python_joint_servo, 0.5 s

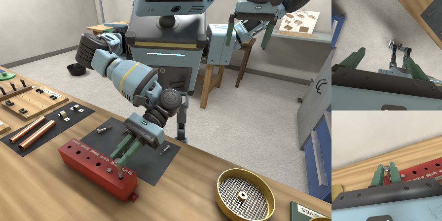R joints 132 0 -116 76 -137 96 114, 686 -73 145, 77 -54 -34, -57 -82 2, 18. L joints 27 129 43 116 -38 99 -132, 323 287 352, 0 0 -100, 0 -100 0, 110. Torso joints 355. Base. Camera 968 60 504, -81 -5 -58, -8 100 2
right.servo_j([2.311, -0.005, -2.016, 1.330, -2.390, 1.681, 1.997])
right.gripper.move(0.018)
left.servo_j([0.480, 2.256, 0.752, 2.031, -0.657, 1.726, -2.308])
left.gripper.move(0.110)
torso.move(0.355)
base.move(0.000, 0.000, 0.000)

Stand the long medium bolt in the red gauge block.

right.servo_j([2.264, -0.015, -2.038, 1.312, -2.418, 1.670, 2.029])
right.gripper.move(0.000)
